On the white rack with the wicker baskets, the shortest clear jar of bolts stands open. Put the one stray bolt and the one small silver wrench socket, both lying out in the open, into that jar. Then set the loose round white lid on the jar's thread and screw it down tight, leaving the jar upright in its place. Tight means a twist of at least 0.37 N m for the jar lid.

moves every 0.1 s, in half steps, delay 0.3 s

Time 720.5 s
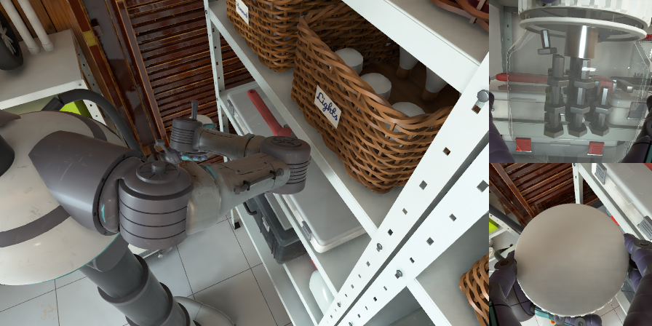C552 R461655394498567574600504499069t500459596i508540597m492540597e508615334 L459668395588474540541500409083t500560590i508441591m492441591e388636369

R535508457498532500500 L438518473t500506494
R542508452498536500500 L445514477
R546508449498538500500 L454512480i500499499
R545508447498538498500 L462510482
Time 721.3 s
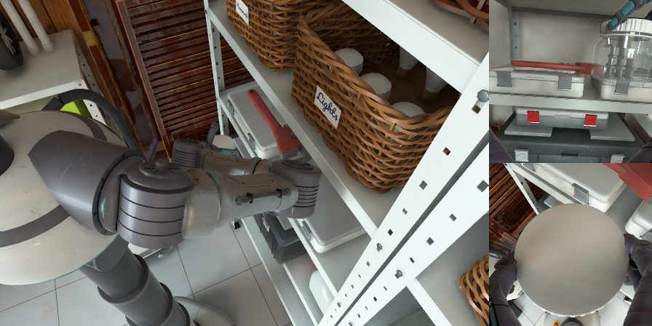C552 R476658377530568567590502457069t500460596i508540597m492540597e512619324 L438675385588474540541500409083t500573579i508427580m492427580e374637368

R546508449498540498500
R544508449498538500500
R551506444498536500500
R562502438498536498500
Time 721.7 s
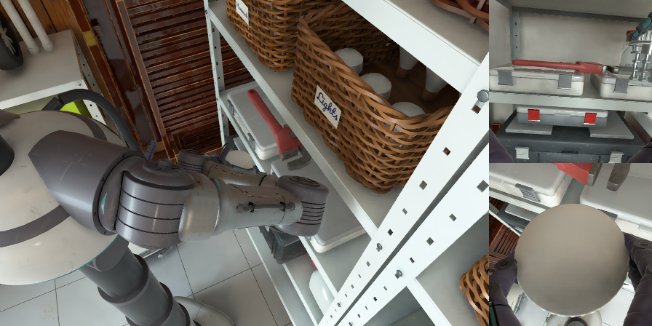C552 R487660367548569555575501433069t500460596i508540597m492540597e514621317 L437675385588474540541500409083t500573579i508427580m492427580e373637368

R571498432500534500500
R578496427500532500500
R580494427500530500500
R580494427500528500500
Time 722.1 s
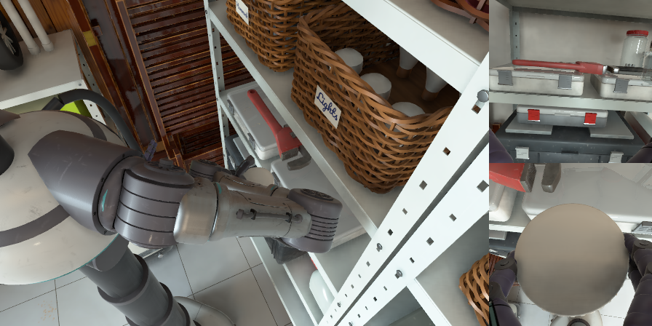C552 R501661353561569538552500414069t500460596i508540597m492540597e519617306 L437675385588474540541500409083t500573579i508427580m492427580e373637368

R580494427500528500500
R582492426500530500500
R583494432500532500500
R587500440498534500500
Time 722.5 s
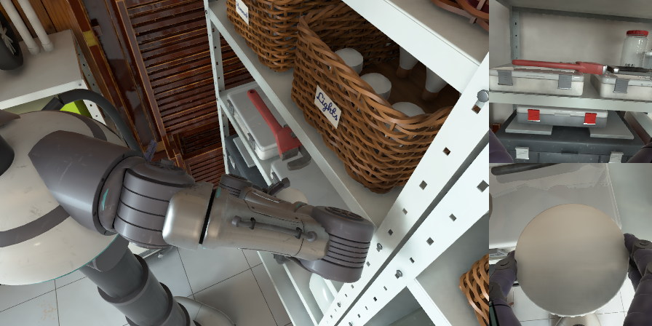C552 R517661339567570526535501406069t500460596i508540597m492540597e523608295 L437675385588474540541500409083t500573579i508427580m492427579e373637368

R590506447498534500500
R590510455500534500500
R581522467500532498500
R570540483500526498500
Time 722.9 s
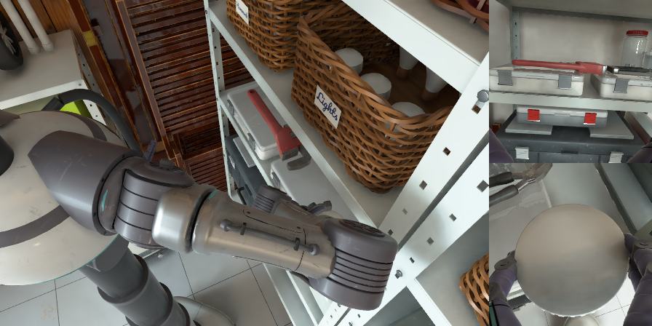C552 R536661325571570508512500401069t500460596i508540597m492540597e524596284 L437675385588474540541500409083t500573579i508427580m492427579e373637368

R554550496500518500500
R541552501500512500500
R529548501500508500500e498538523
R518542501
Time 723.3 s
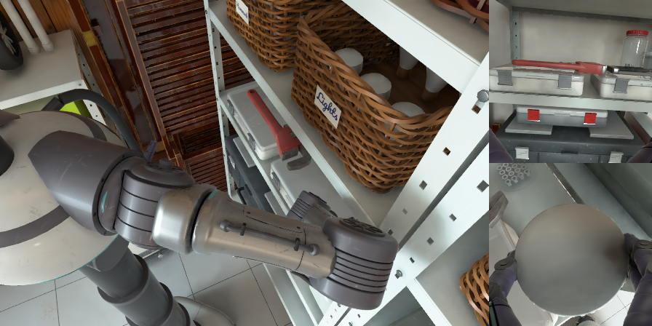C552 R552667320572569493490500400069t500459596i508540597m492540597e524596284 L437675385588474540541500409083t500573579i508427580m492427579e373637368

R510536500500502500500
R506526501
R502516500
R500506500
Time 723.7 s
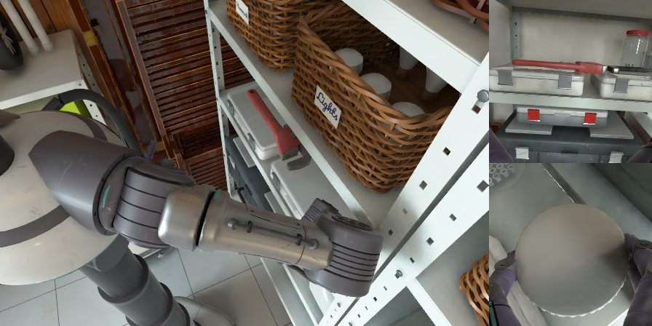C552 R558677320571570490486500401069t500459596i508540597m492540597e523603289 L437675385588474540541500409083t500573579i508427580m492427579e373637368

hold
hold
hold
Rt500516501i500486501m500486501
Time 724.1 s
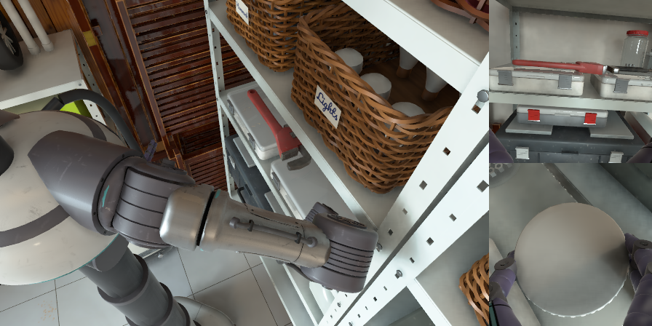C552 R559680320571569490485500401069t500460596i508540597m492540597e523606291 L437675385588474540541500409083t500573579i508427580m492427579e373637368

Rt500499500i500499500m500500501
Ri500501500m500501500
hold
Rt500500501i500500501m500499500
Rt500499500i500500501m500501500
Rt500495500i500504500m500504500
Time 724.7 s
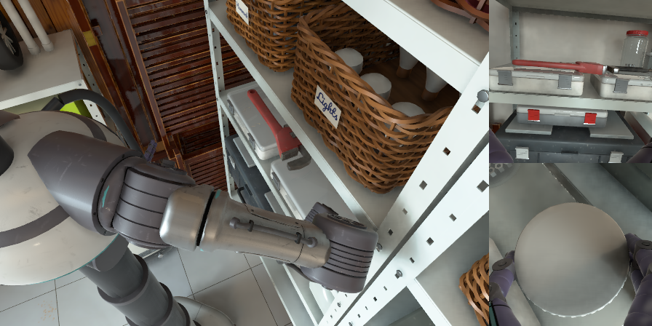C552 R559681320571569490485500401074t500457596i508542596m492542597e523606291 L437675385588474540541500409083t500573579i508427580m492427579e373637368

Rt500494499i500505500m500506500
Rt500496500i500504500m500504500
Rm500501500
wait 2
R494488501t500498500i500501500m500502500
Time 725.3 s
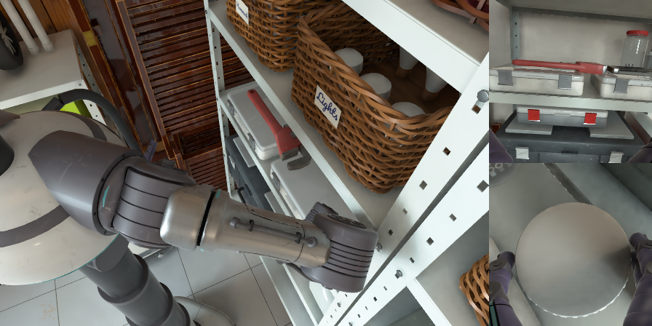C552 R559681320571569490485500401083t500452596i508548597m492548596e523606291 L437675385588474540541500409083t500573579i508427580m492427579e373637368

R486470502
R469462510500498498500i500501500
R449466521500492498500
R434474530499488496500
R427482535499486496500
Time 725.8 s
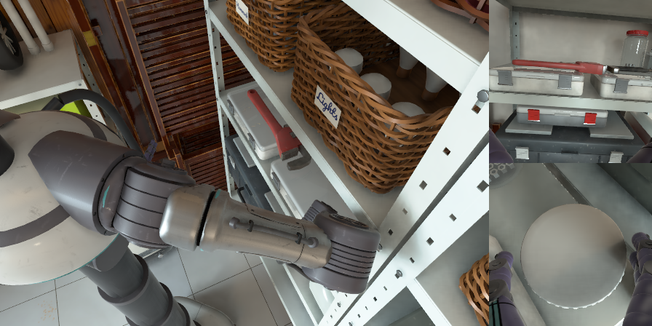C552 R558678320571569490485500401083t500450596i508549597m492549596e523605290 L437675385588474540541500409083t500573579i508427580m492427579e373637368

R426488538499486496500
R431490535501488496500
R439492531501488496500
R446492528499488496500
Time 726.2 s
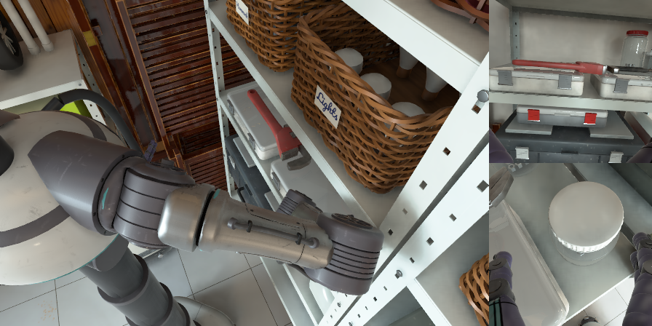C552 R545672326573568495493500400083t500450596i508549597m492550596e524604290 L437675385588474540541500409083t500573579i508427580m492427579e373637368

R452494525499490496500e493526518
R459496520499492496500
R472496513
R487498506500498500500
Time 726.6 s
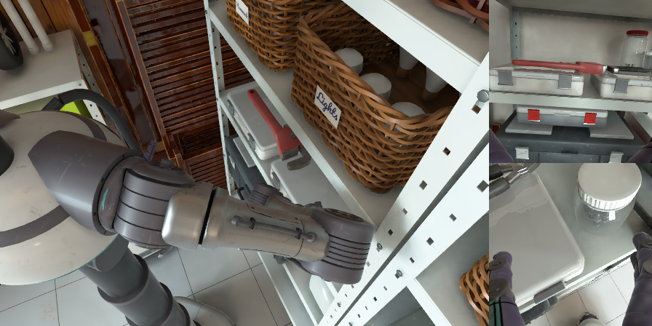C552 R531670333576565502502500400083t500450596i508549597m492550596e523608295 L437675385588474540541500409083t500573579i508427580m492427579e373637368

hold
hold
hold
hold
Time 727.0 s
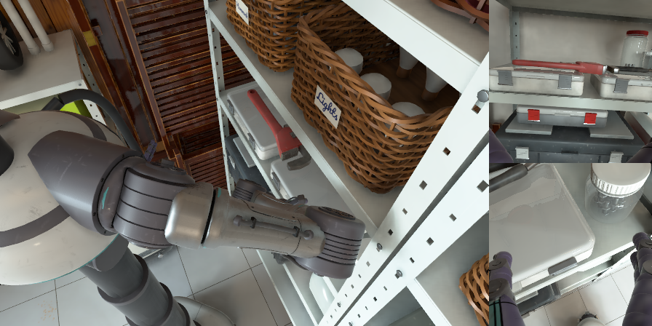C552 R525669336577564505506500400083t500450596i508549597m492550596e522612297 L437675385588474540541500409083t500573579i508427580m492427580e373637368

hold
hold
hold
hold
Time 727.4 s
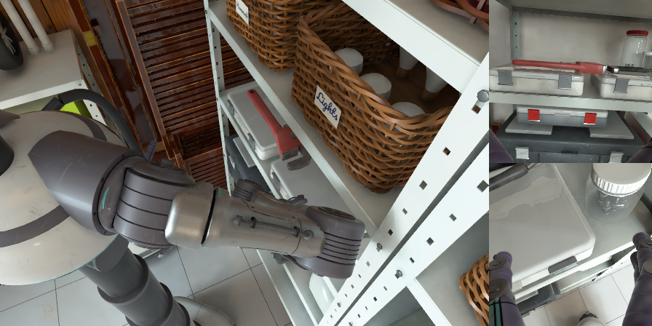C552 R525669336576564505506500400083t500450596i508549597m492550596e522612297 L437675385588474540541500409083t500573579i508427580m492427579e373637368

hold
hold
hold
hold
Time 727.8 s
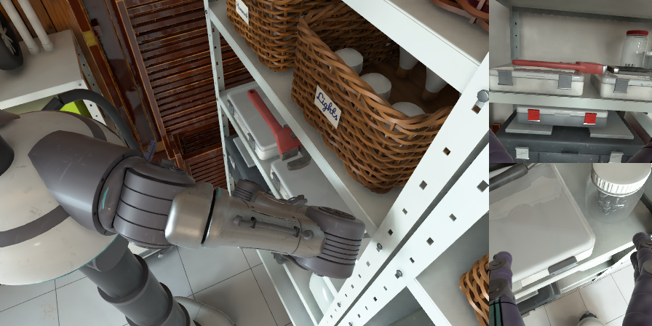C552 R525669336576564505506500400083t500450596i508549597m492550596e522612297 L437675385588474540541500409083t500573579i508427580m492427579e373637368

done
